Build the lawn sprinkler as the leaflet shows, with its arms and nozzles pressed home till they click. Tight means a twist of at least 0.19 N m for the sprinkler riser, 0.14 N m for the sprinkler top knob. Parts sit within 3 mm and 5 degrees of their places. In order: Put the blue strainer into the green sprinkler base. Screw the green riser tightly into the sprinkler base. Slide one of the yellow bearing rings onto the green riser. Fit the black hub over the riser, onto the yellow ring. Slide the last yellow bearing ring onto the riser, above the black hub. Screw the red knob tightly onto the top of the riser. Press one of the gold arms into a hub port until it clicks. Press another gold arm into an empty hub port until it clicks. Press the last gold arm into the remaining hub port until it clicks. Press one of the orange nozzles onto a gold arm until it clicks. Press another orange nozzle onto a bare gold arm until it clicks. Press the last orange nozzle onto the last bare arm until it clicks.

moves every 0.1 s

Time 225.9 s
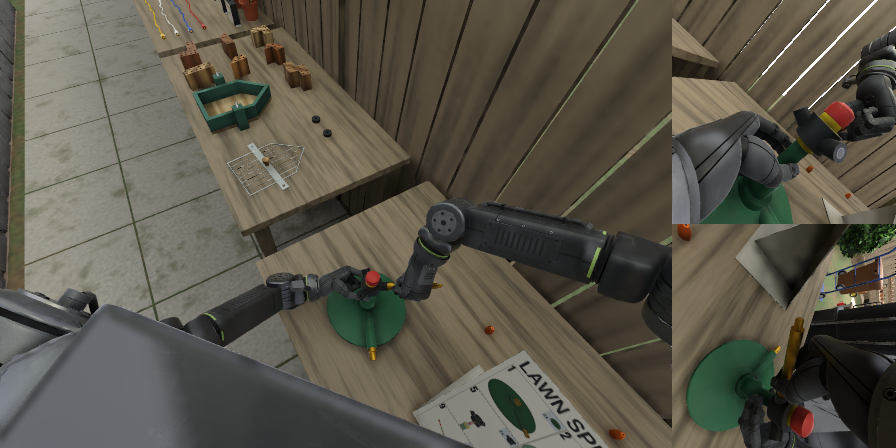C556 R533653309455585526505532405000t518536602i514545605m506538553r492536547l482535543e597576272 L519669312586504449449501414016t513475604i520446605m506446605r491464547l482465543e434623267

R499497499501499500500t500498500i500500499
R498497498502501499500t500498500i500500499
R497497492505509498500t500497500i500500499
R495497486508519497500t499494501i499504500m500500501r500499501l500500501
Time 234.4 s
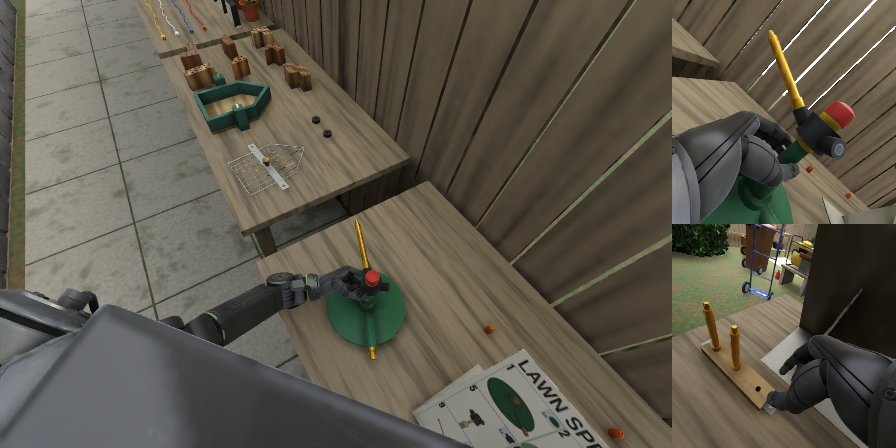C556 R639668206533592477430508429016t513520605i513559605m505536562r492534555l482533550e625564200 L519669312586504449449501414016t513475604i521446606m505446605r491464547l482465543e434624269

R511497465481501492500e500510509
R506498479488501495500e501507510
R503498489493501497500e501504508
Re500504503
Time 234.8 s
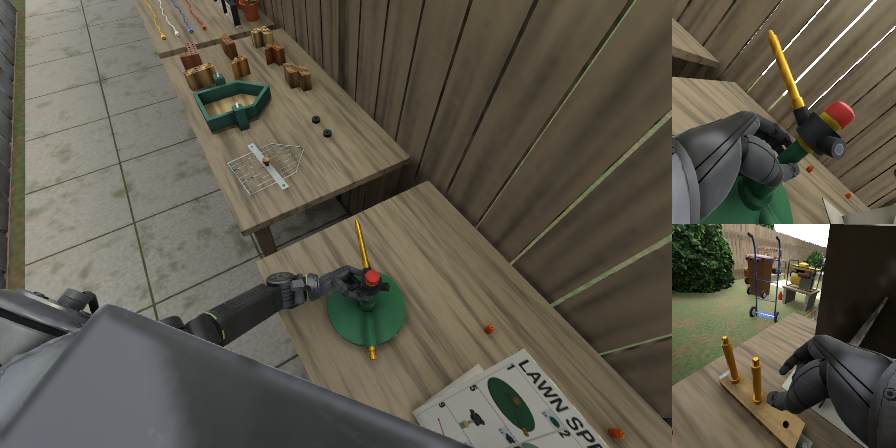C556 R642667196539584462429501430016t513520605i513559605m505536562r492534555l482533550e625566203 L519669312586504449449501414016t513475604i521446606m505446605r491464547l482465543e434624268

hold
hold
hold
hold
hold
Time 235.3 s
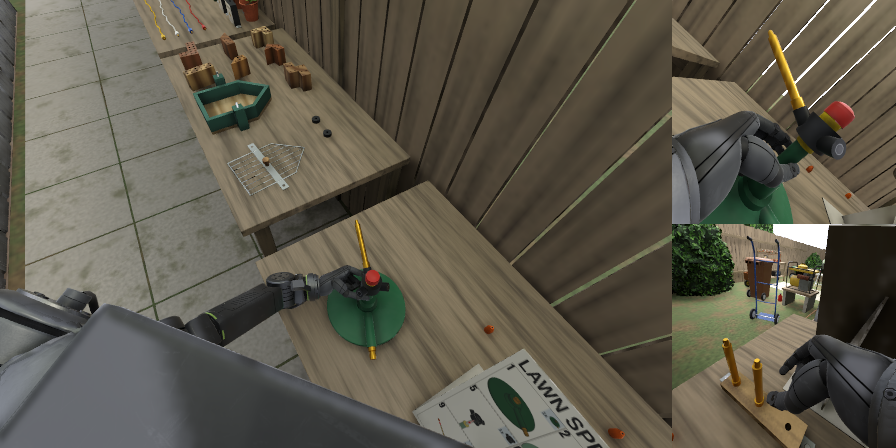C556 R643667196539583460429500430016t513520605i513559605m505536562r492534555l482533550e625566203 L519669312586504449449501414016t513475604i521446606m505446605r491464547l482465543e434624268

hold
hold
R498499500
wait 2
R498499499
hold
R499500498
R503506495499500499500
R507514492
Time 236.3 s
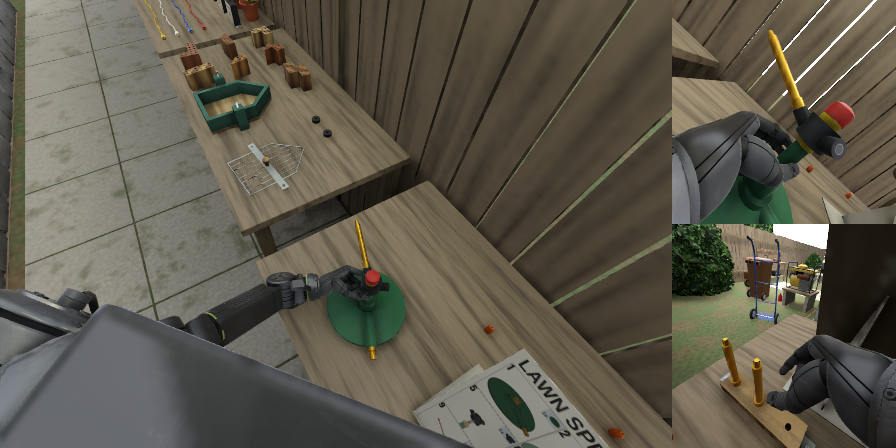C556 R643668195539583460429500430016t513520605i513559605m505536562r492534555l482533550e625567203 L519669312586504449449501414016t513475604i521446606m505446605r491464547l482465543e434624268

R509519489
R509521489t500505500i500498500
R508518490t500507500i500496500
R506514492i500496500
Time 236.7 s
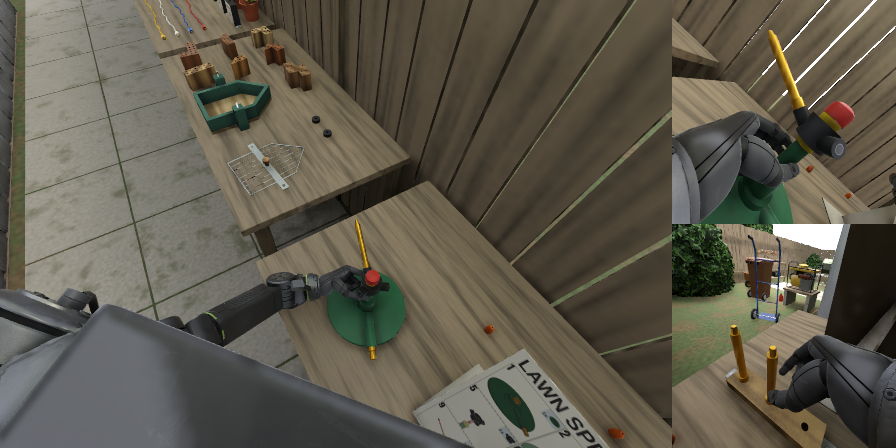C556 R646675192539583459429500430011t513523605i513557605m505536562r492534555l482533550e624573207 L519669312586504449449501414016t513475604i521446606m505446605r491464547l482465543e434624268

R503507495t500506500i500495500
R500503498500499500500t500505500i500495500
R499500499t500505500i500495500
Rt500505500i500495500
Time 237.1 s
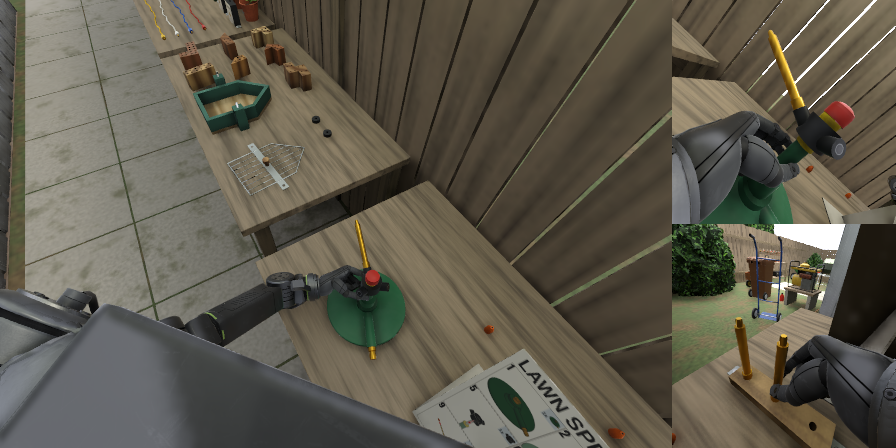C556 R648677191539583460429499429003t513529605i513552606m505536562r492534555l482533550e624575208 L519669312586504449449501414016t513475604i521446606m505446605r491464547l482465543e434624268

Rt500502499i500499499 Lt502482494i497513495
Rt501506498i501495498
Rt501510496i502490497m500500498r500500498l500500498
R498497499t501513495i502488496
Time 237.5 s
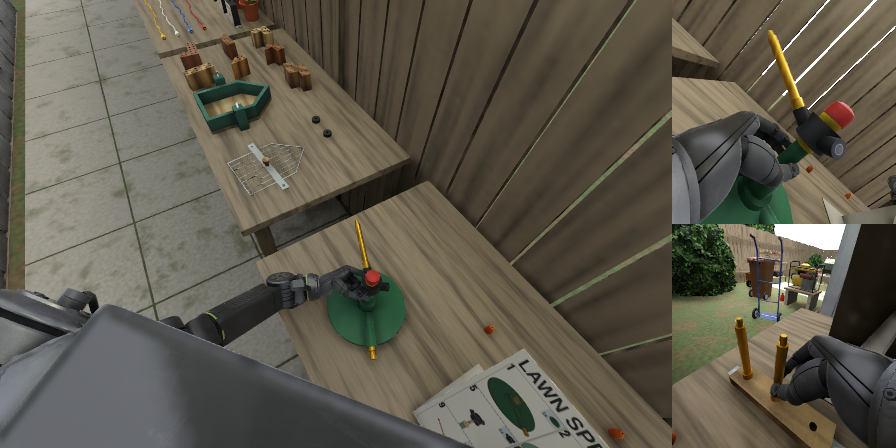C556 R648677191540583460429499429001t513531605i513551605m505537562r492534555l482533549e624575208 L519669312586504449449501414016t513475604i520447605m505446605r491464547l482465543e434624269

R498490499t501512496m501500497r500500497
R498482501501500499500m501500497l500500498
R498479507502503497500r500500498
R497480516504507494500m500500497r500500498l501500498
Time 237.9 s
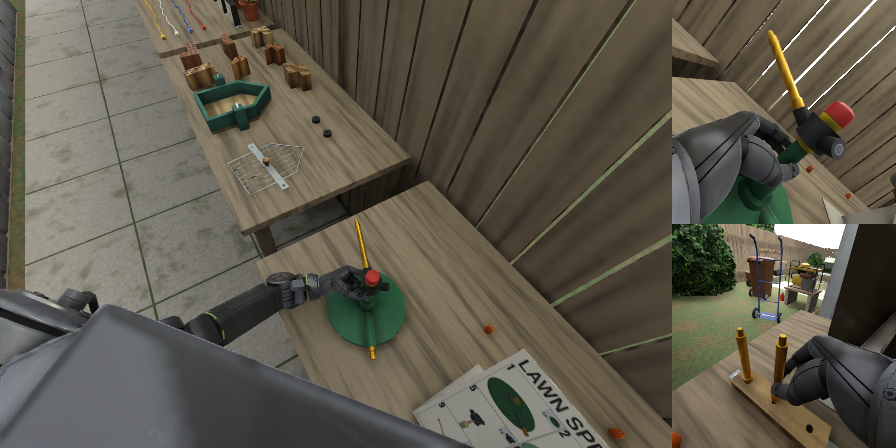C556 R647673192540582460429501430000t513531604i513550605m506537558r492534552l482533547e625571205 L519669312586504449449501414016t513475604i520446605m505446605r491464547l482465543e434624269

R494485534508513488500
R489491553512517483500m500500497r500500498l500501498
R482496566514516483500
R474500570515510488500m500500498r500500498l500500498
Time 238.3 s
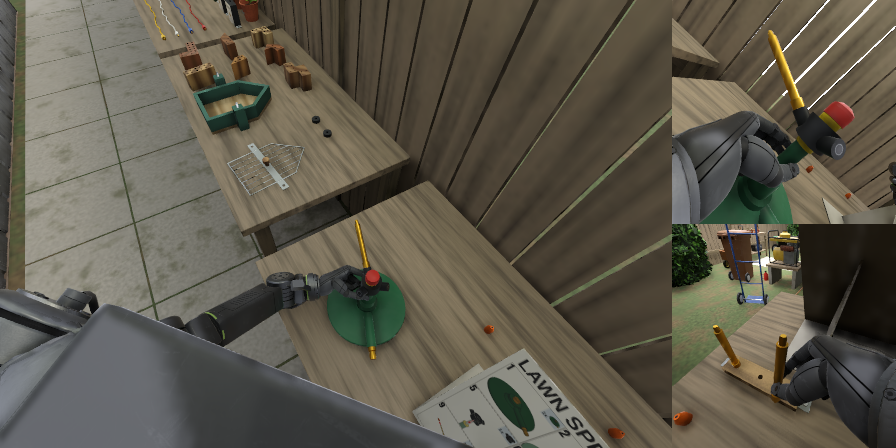C556 R645669207547580462420521444000t513531604i513550605m506537555r492534550l482534545e625568205 L519669312586504449449501414016t513475604i520447605m505446605r491464547l482465543e434624269

R466503568515502496500e501505517
R460506565514494504500m500501498r500501498l500501499e501506522
R456507563512487510500e499511525
R454506561510483513500e498513528
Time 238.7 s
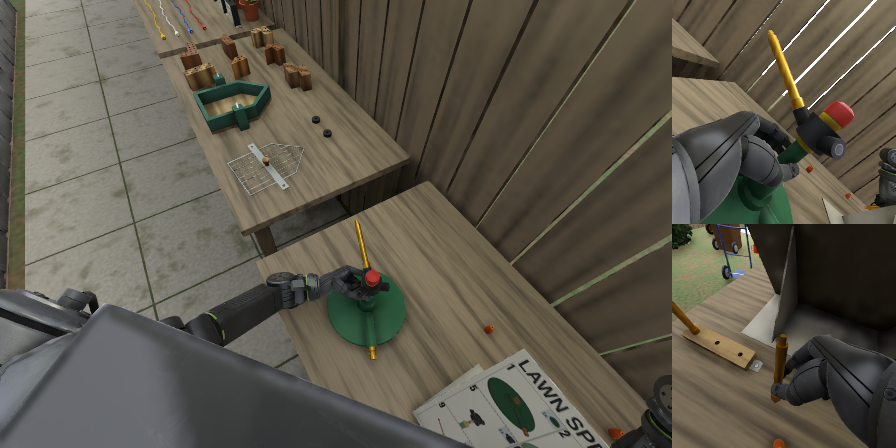C556 R632671231548585478421530446001t513531604i513550605m506538553r492534548l482535543e626570212 L519669312586504449449501414016t513475604i520447605m505446605r491464547l482465543e434624268

R453503560510482515500e496515526
R453499560510483516500r499501499e496513528
R454494560510486517500
R454490561511488516500
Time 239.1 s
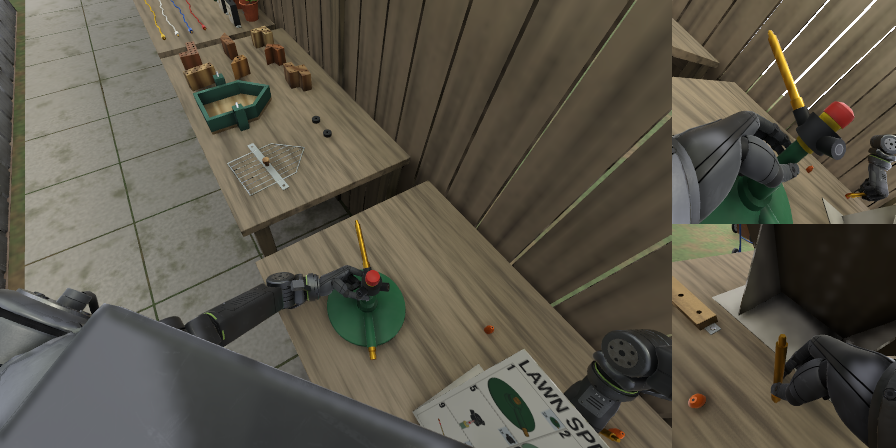C556 R616672253533594496429523434001t513531604i513550605m506538553r491535547l482535543e624574221 L519669312586504449449501414016t513475604i520447605m505446605r491464547l482465543e434624268

R453487560513489516500
R452487558516489515500
R450486556518489514500
R447486553519488513500
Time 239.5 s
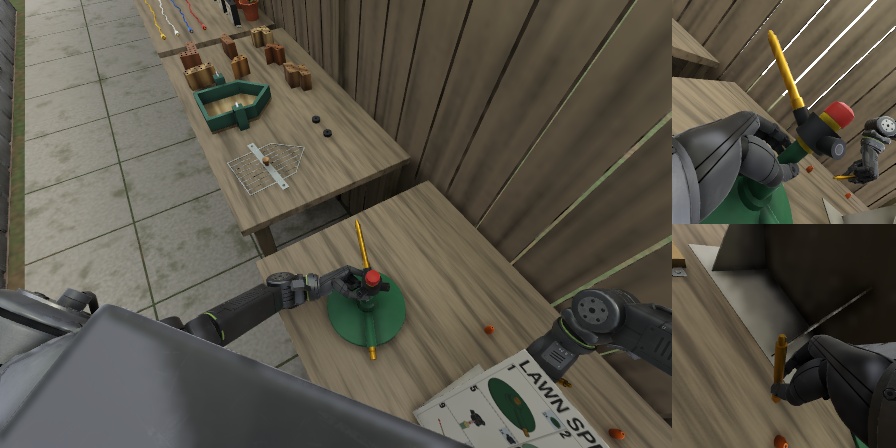C556 R599668275515598516434522428001t513531604i513550605m506538553r491535547l482535543e622577229 L519668312586504449449501414016t513475604i520447605m505446605r491464547l482465543e434624268

R444484549519486512500e493505522
R441481545519484511500
R439476539516481510500 Lt501482494
R436472532513478510500
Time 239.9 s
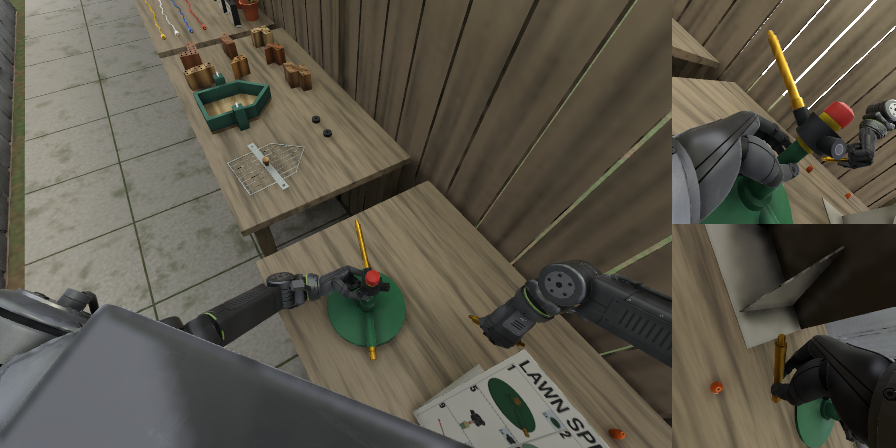C556 R579662292496592538445530422001t513531604i513550605m506538553r491535547l482535543e620579237 L519669312586504449449501414016t513475604i520447605m505446605r491464547l482465543e434624268

R435468525507473510500
R435465520503469511500e482500541
R439467518501468512500e479493547
R446472517500470513500e478485548
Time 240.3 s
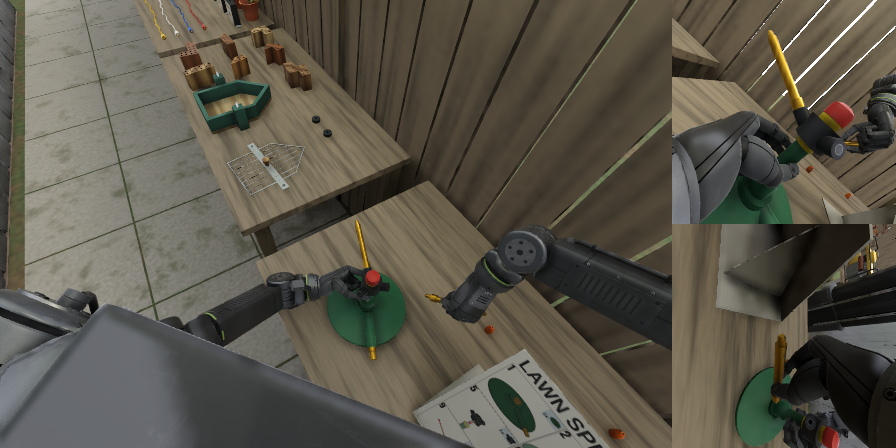C556 R556650300471588538470529409001t513531604i513550605m506538553r491535547l482535543e614580250 L519669312586504449449501414016t513475604i520447605m505446605r491464547l482465543e434624268

R458484513500478510500e480489538
R470494509500487506500e483496526
R482500504
R490501502500498502500
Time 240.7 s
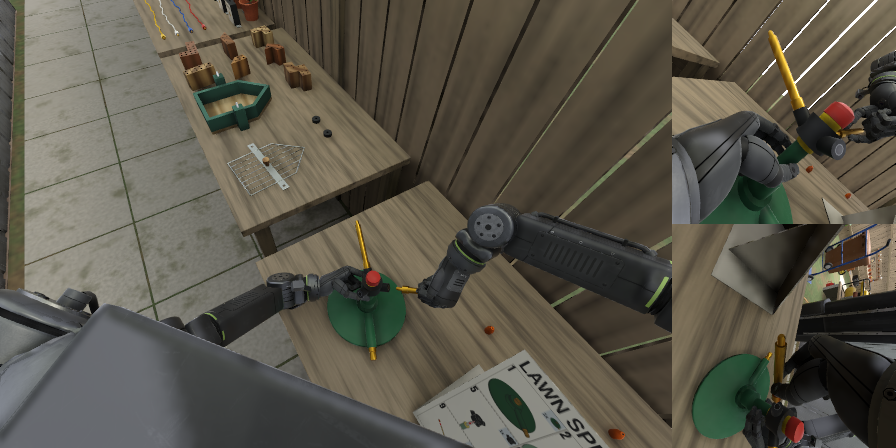C556 R543647304456585530487527405001t513531604i513550605m506538553r491535547l482535543e608577261 L519669312586504449449501414016t513475604i520446605m505446605r491464547l482465543e434624268

hold
R497500500
hold
hold
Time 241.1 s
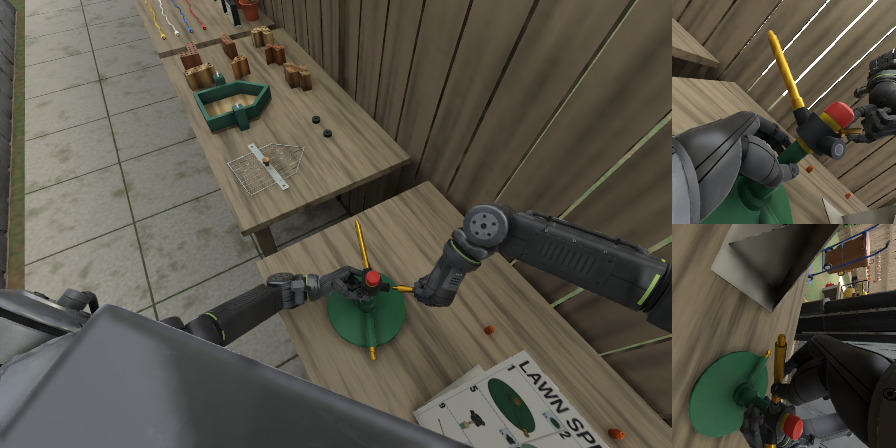C556 R542647304455584530487527405001t513531604i513550605m506538553r491535547l482535543e607578262 L519669312586504449449501414016t513475604i520446605m505446605r491464547l482465543e434624268

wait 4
R500500498
hold
hold
R499499499
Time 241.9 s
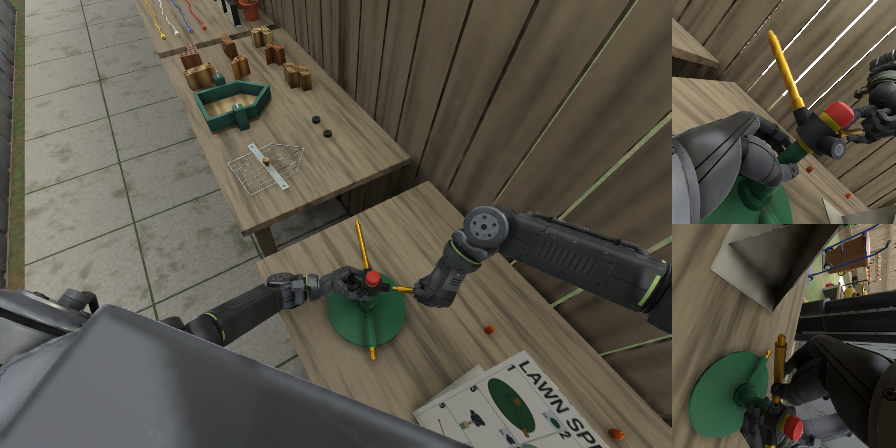C556 R542647304455584530487527405001t513531604i513550605m506538553r491535547l482535543e607578261 L519669312586504449449501414016t513475604i520447605m505446605r491464547l482465543e434624268

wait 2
R497499501499499497500
R495498502498498496500e493492513
R494499502498498496500t502512496r500501500e492491514
Re495492510
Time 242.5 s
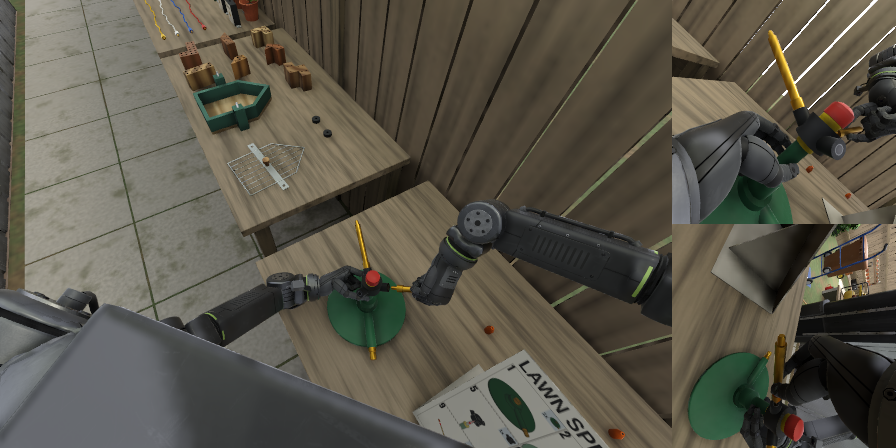C556 R541647305457586528489526404001t513531604i513550605m506538553r491536547l482535543e605576264 L519669312586504449449501414016t513475604i520447605m505446605r491464547l482465543e434624268

R496500500
R497500500
R496501500
R495502500
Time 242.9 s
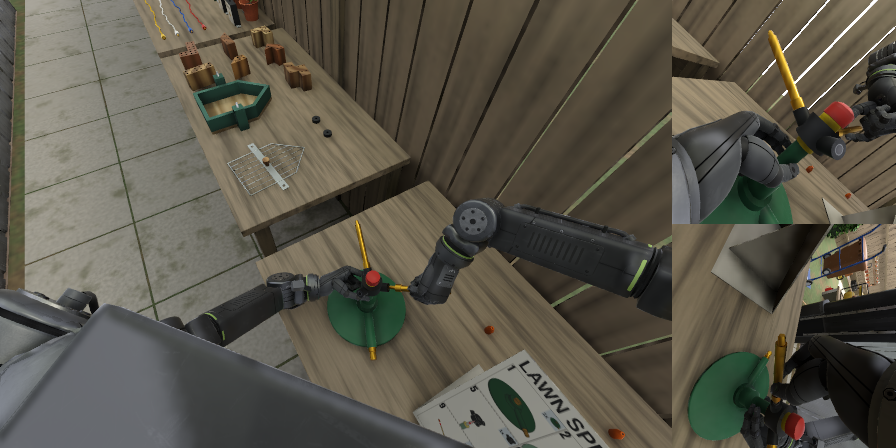C556 R540648305458587527490525404001t513531604i513550605m506538553r491536547l482535543e604575266 L519669312586504449449501414016t513475604i520447605m505446605r491464547l482465543e434624268

R494502500
R495501500
R496500500
hold
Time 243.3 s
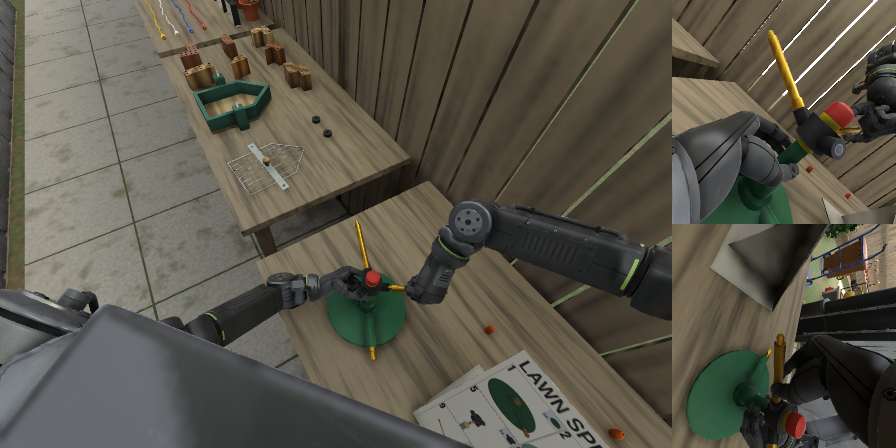C556 R539648306458587527490525404001t513531604i513550605m506538553r491536547l482535543e603576267 L519669312586504449449501414016t513475604i520447605m505446605r491464547l482465543e434624268

hold
hold
R497501500
R494502501t502509497i501492497
R494502501501500500500t500503499i500497499
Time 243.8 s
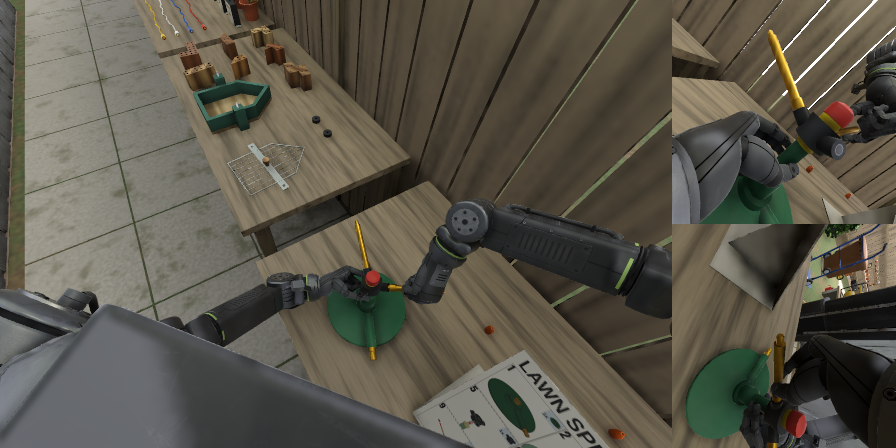C556 R538649306458586527490525404001t513531604i513551605m506538553r491536547l482535543e603577267 L519669312586504449449501414016t513475604i520447605m505446605r491464547l482465543e434624268

R496501500t500499500i500501500
R494503500t500499500i500501500
R490506500t500498500i500502500
R486508501t500498500i500502500
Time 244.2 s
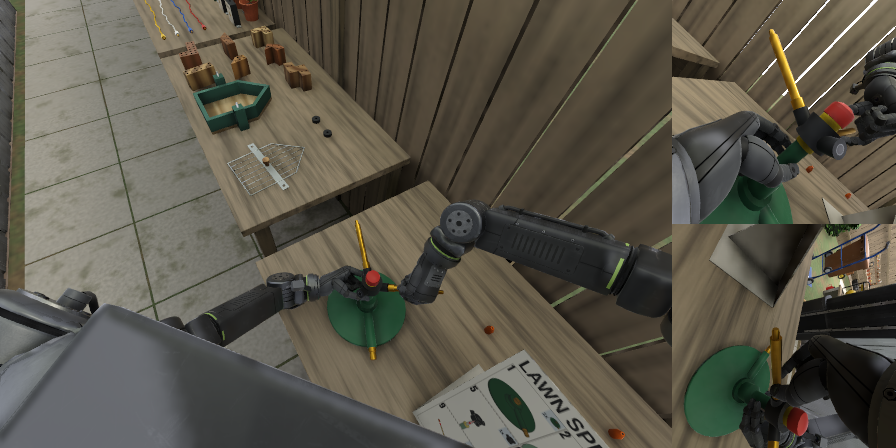C556 R535650307458586528490526404004t513529605i513553605m506538553r491536547l482535543e601578268 L519669312586504449449501414016t513475604i520447605m505446605r491464547l482465543e434624268

R486508501t500496500i500503500
R490505501t500495500i500502500m500499503r500500501l500499502
Rm500500505r500500503l500499503
Rm500500505r500499503l500499502
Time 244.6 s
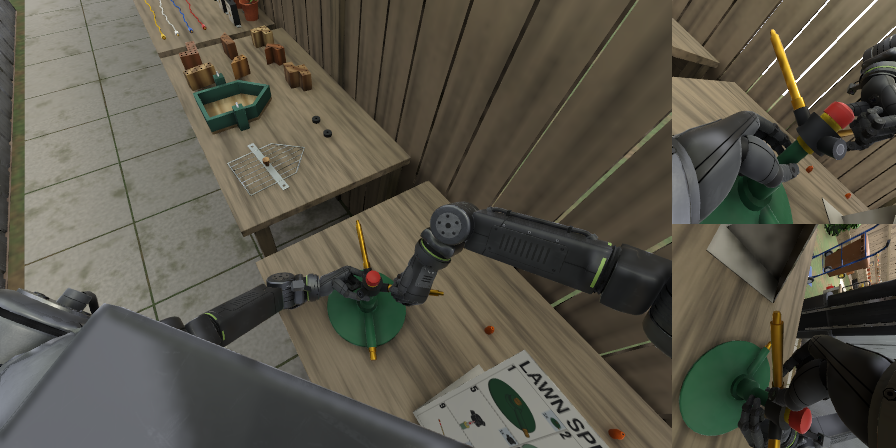C556 R533652307458586528490526404010t513524605i513555605m506537556r491536549l482534545e599579269 L519669312586504449449501414016t513475604i520447605m505446605r491464547l482465543e434624268

Rm500500503r500498505l501499504
Rr500499503
Rm499500502r500500503l500499503
Rr500500502
Rt500503500i500498500m500500504r500499503l500500502
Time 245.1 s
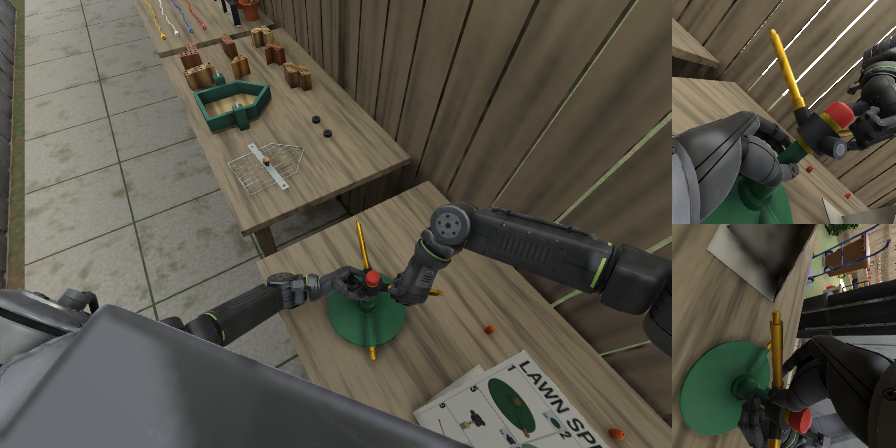C556 R533652307458586528490526404010t513524604i513555605m505537560r492534554l482533549e599579269 L519669312586504449449501414016t513475604i520446605m505446605r491464547l482465543e434624268

Rt500505500i500496500
R500500499i500496500
Rt500505500i500496500
Rt500505500i500495500
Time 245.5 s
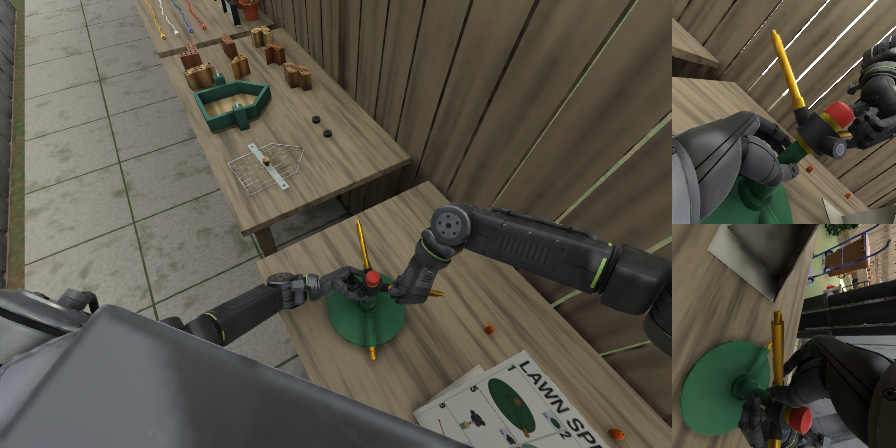C556 R533652307458586528490526404004t513528605i513552606m506537562r492534556l482533550e599579269 L519669312586504449449501414016t513475604i520446605m505446605r491464547l482465543e434624268

Rt500504499i500496499
Rt501510496i502490496m500500498r500500498l500500498
Rt501515494i502485494m500500497l501500498
Ri502486494r500500497
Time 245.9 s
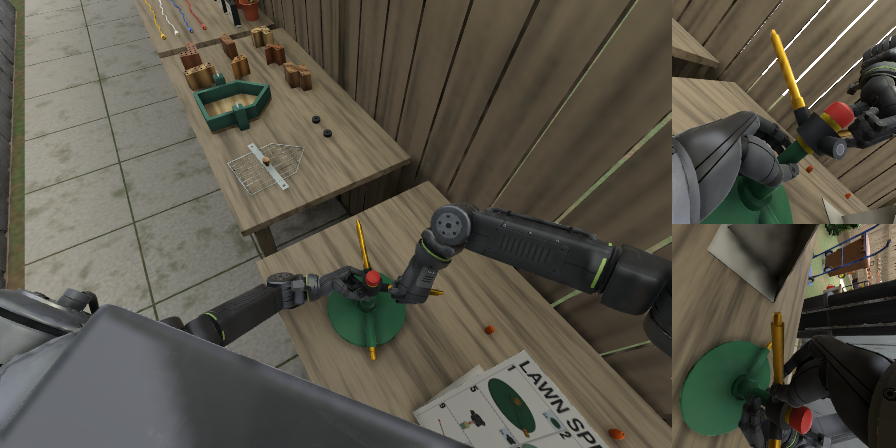C556 R533652307458586528490526404001t513530604i513550605m506537560r492534554l482533549e599579269 L519669312586504449449501414016t513475604i520447605m505446605r491464547l482465543e434624268

Rt501511496i502489496m500500497l501500498
Rm500500497r500500498
Rr500500498l500500498
Rt500511496m500500497r500500498l500500498
hold
Rm500500498r500500498l500500498
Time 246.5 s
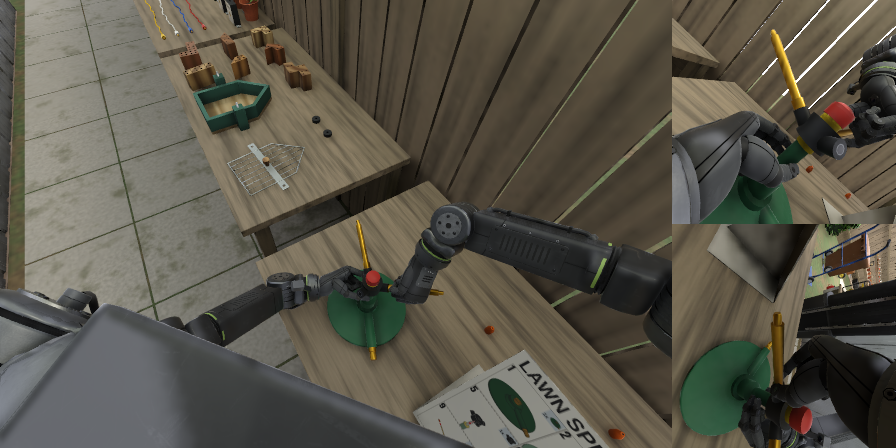C556 R533652307458586528490526404001t513530604i513549605m506537556r492533551l482533546e599579269 L519669312586504449449501414016t513475604i520447605m505446605r491464547l482465543e434624268

R496500499m500500498r500500498
R494501500
R492502501
R490503502t500514495i502487495m500501498r500501499l500501499
